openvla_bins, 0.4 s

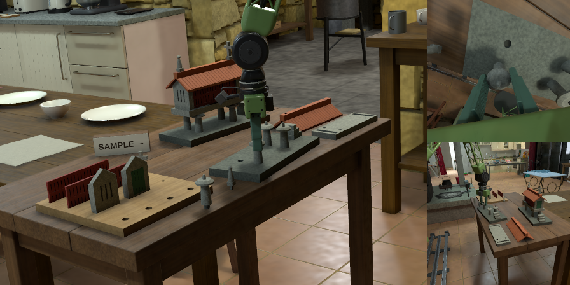R 107 12 1742, 8 96 27, 0 -27 96, 39. Base. Camera 548, -8 -96 -28

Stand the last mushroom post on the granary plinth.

128 128 128 128 128 128 122 128 128 128
